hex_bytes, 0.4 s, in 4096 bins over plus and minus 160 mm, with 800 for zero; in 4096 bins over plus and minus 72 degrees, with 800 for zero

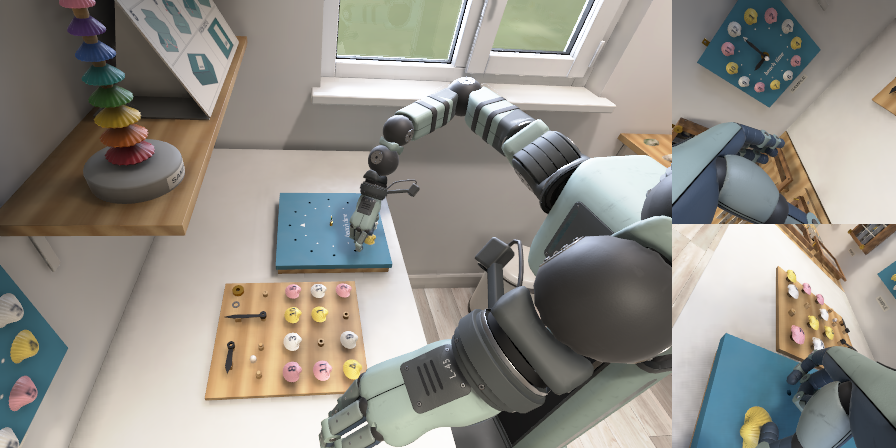R 113 629 631, 5 100 -1, -47 2 -88, 28, tips 12 12 90, 13 68 91, 5 37 62, -8 34 55. L 67 338 122, 0 100 0, 98 0 19, 81, tips 13 10 103, 18 -89 104, 3 -89 105, -11 -90 102. Base. Camera 672, 4 67 74, 100 -7 0

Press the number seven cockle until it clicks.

7FF8AC6238008008009A680F7F38028008008008008008008008008008137FD7FE800800800000800800800800800800800800800800800800800800800
